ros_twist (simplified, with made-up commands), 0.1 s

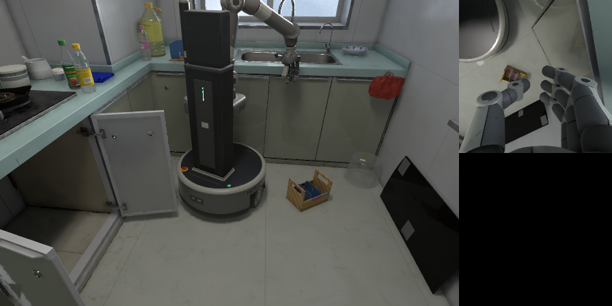R 406 -267 754, 13 -3 -99, 98 -16 13, 20, tips 0 -23 176, 30 20 178, 0 20 178, -30 20 178. Base. Camera -1214 -765 1253, 73 42 -54, 50 -87 0

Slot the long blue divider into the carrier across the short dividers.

twist: {linear: {x: 0.077, y: 0.183, z: 0.184}, angular: {x: 0.02, y: 0.03, z: 0.15}}
gripper: {position: 0.020}
thumb: {thumb_x: 0.000, thumb_y: 0.000, thumb_z: 0.000}
index: {index_x: 0.000, index_y: 0.000, index_z: 0.000}
middle: {middle_x: 0.000, middle_y: 0.000, middle_z: 0.000}
ring: {ring_x: 0.000, ring_y: 0.000, ring_z: 0.000}
cmd_vel: {linear: {x: 0.000, y: 0.000}, angular: {z: 0.00}}
